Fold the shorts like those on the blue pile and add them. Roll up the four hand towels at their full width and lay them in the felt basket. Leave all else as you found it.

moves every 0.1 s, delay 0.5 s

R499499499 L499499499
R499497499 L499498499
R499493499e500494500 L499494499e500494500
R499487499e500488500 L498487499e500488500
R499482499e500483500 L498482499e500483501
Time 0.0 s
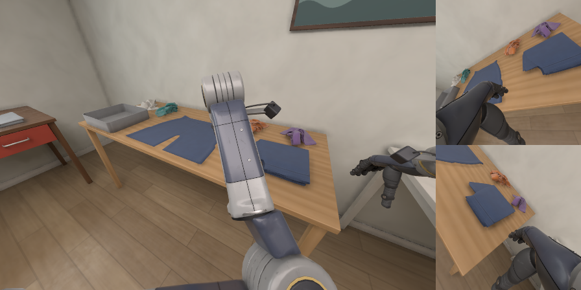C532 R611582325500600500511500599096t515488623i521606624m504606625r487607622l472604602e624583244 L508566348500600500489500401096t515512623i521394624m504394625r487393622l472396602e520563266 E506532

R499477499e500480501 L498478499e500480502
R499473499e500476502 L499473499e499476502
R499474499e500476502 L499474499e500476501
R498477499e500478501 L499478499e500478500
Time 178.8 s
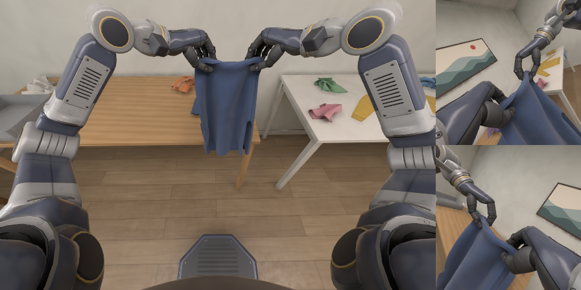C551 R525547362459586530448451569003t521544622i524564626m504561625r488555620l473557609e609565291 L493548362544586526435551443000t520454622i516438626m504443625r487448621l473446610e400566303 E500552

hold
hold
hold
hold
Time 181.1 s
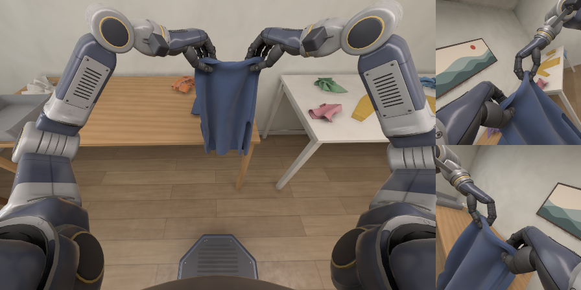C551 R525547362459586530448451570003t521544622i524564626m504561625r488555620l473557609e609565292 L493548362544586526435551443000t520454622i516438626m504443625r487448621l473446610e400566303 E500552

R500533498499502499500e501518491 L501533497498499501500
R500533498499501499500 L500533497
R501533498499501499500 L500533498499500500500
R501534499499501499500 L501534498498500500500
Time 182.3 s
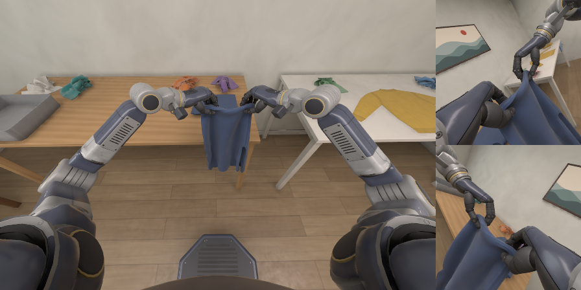C551 R526588361463589528450456574003t521544622i524564626m504561625r488555620l473557609e609590280 L495589361543588522435546440000t520455622i516438626m504443625r487448621l473446610e400591293 E500552

R500532501498502499500e495511493 L500532501e504510494
R500533501499502499500e493513493 L500532501499500501500
R500533501499502499500e492513493 L500533501498500501500
R500532501498503499500e492512494 L500532501
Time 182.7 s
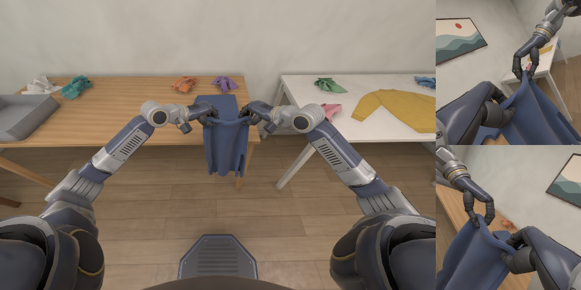C551 R527603362465590527451458577003t521544622i524563626m504561625r488555620l473557609e607598275 L495605362542589519434544439000t520455622i516438626m504443625r487448621l473446610e402599289 E500552

R500530501 L501530501499501501500
R500519500499501500500 L500518500
L500505499
hold
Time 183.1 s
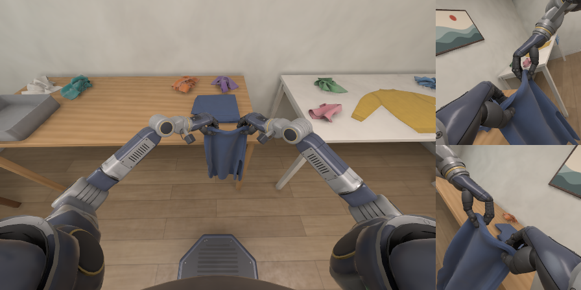C551 R527616363467591526453460579003t521544622i524563626m504561625r488555620l473557609e604604272 L495618363541590518434542438000t520455622i516438626m504443625r487448621l473446610e403604285 E500552

hold
hold
R500503506499502501500 L499503506499499499500
R500508513499503502500 L499507512499498499500
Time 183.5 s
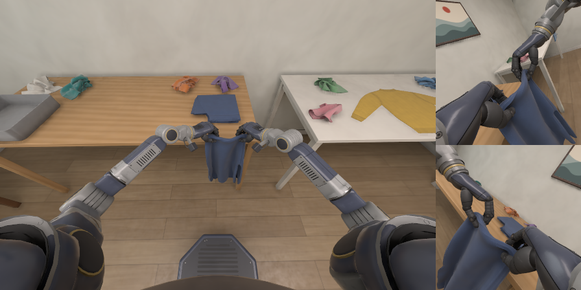C551 R527631364468592524455463581003t521544622i524563626m504561625r488555620l473557609e601609269 L495632364539591515433540438000t520455622i516438626m504443625r487448621l473446610e406608283 E500552

R500511515499503503500 L500509515499497499500
R500511515498503503500 L500509515499497499500
R500510514498503503500 L499509514499497499500
R500510514499503502500 L499508514499497499500
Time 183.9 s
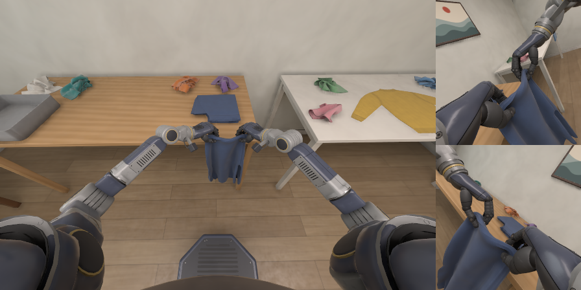C551 R527631364468592524456463582003t521544622i524563626m504561625r488555620l473557609e601609269 L495632364540591515433540437000t520455622i516438626m504443625r487448621l473446610e406608283 E500552

R500510514499504503500 L500508514
R500509514498504503500 L500508514500498499500
R500506514499504503500 L499505515500496499500
R500503514500504503500 L500502515500494499500e505494509
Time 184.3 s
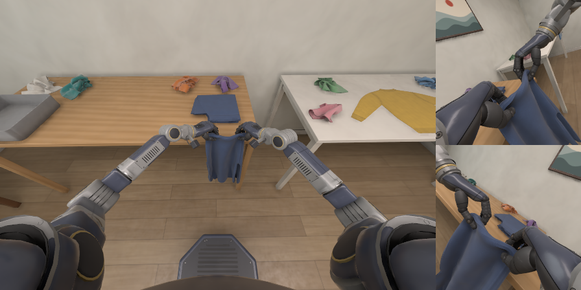C551 R527636371466591523461464585003t521544622i524563626m504561625r488555620l473557609e598609272 L495637371540590515436539434000t520455622i516438626m504443625r487448621l473446610e409608286 E500552

R500503513500504503500 L500499515500493500500e505493510
R500502513500505502500 L499499515500494500500e506495510
R500502513500505502500 L499500515500494499500
R500502513499505503500 L499500516500494499500
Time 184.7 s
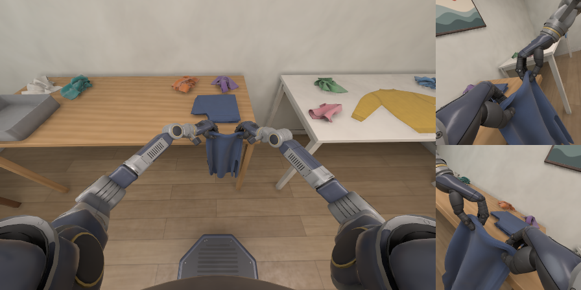C551 R527640378463590522467465588003t520544622i524563626m504561625r488555620l473557609e595610276 L495641378541590515439539431000t520455622i516438626m504443625r487448621l473446610e413608289 E500552

R500502513500505503500 L500500516501494500500
R500502513500504502500e494495511 L500499516501494500500
R500499513501504501500e495494512 L500497515501495500500
R499496513 L500495515501495501500i504525490
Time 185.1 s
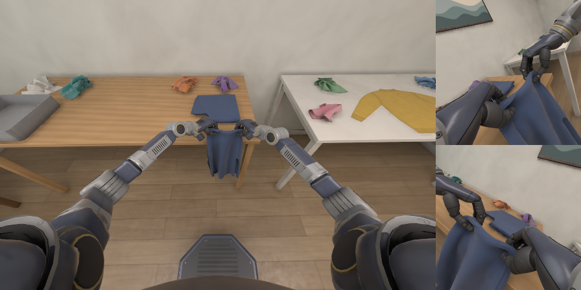C551 R527642384461589525474464590003t520544622i524563626m504561625r488555620l473557609e592610280 L495642385540590518446539426000t520455622i516438626m504443625r487448621l473446610e415606293 E500552

R499495513501502500500 L500495515501496502500
R500494514501503500500 L500494516502496502500
R499495513502503500500 L499494516502496501500
R499495512502502499500 L500495515501496501500
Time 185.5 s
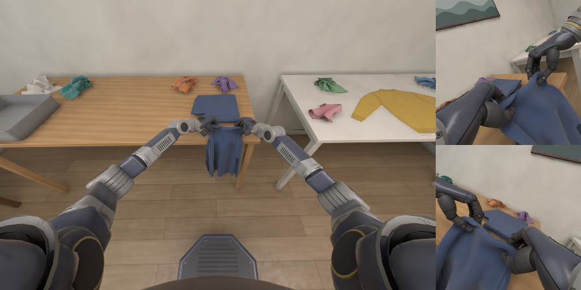C551 R527643391459587526482464591003t520544622i524563626m504561625r488555620l473557609e590609283 L495642393539589522453540421000t520455622i516438626m504443625r487448621l473446610e418605296 E500552

R499495513501502499500 L500494515501496502500
R499495512501502500500 L500494514502496501500
R499496507501502500500 L500496508
R500498501501501500500 L500498502m500510495
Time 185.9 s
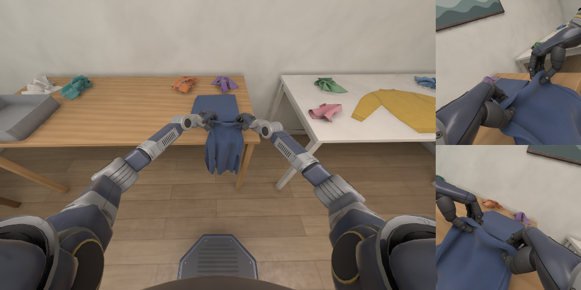C551 R527641397460587529485462592003t520544622i524563626m504561625r488555620l473557609e587607288 L495640400535590526457540419000t521455622i519438626m505443625r487448621l473446610e422601301 E500552

hold
R499499498
hold
hold
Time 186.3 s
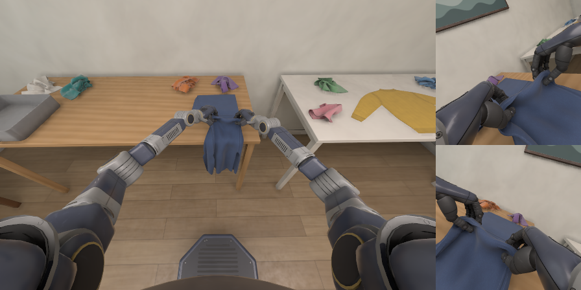C551 R526640403461587531488461591003t520544622i524563626m504561625r488555620l473557609e585605292 L495639407533590529461541418000t521455622i519438626m505443625r487448621l473446610e426598304 E500552

R500499499
hold
hold
hold
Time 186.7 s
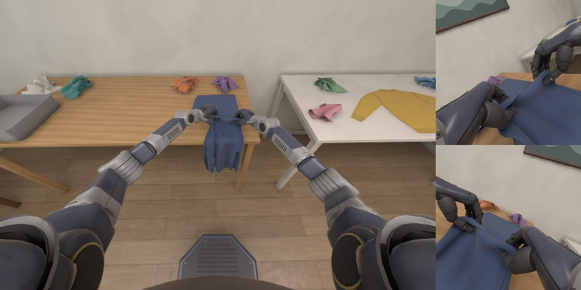C551 R526640403461586532488461591003t520544622i524563626m504562625r488555620l473557609e584605293 L495638407532590529461541418000t521455622i519438626m504443625r487448621l473446610e427598305 E500552

hold
hold
hold
hold
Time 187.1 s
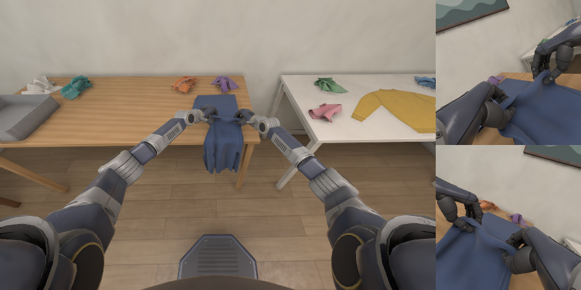C551 R526640403461586532488461591003t520544622i524563626m504562625r488555620l473557609e584605292 L495638407532590529461541418000t521455622i519438626m504443625r487448621l473446610e427598305 E500552

hold
hold
hold
R500497492500499500500 L500497490500502500500
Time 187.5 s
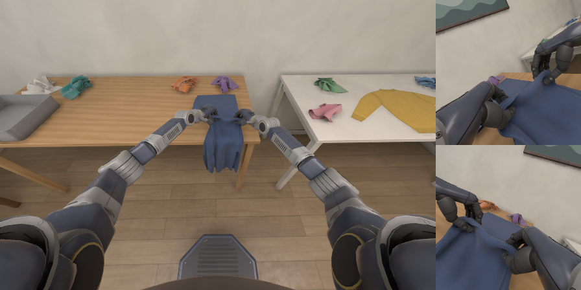C551 R526640403461586532488461591003t520544622i524563626m504562625r488555620l473557609e584605293 L495638407532590529461541418000t521455622i519438626m504443625r487448621l473446610e427598305 E500552

R500496485499498499500 L499496482499504499500e488503494
R500495482499498499500 L499496478499505499500e486504492
R499495482499497499500 L500496478499506498500e489505492
R500496483499497499500 L500497479499506498500
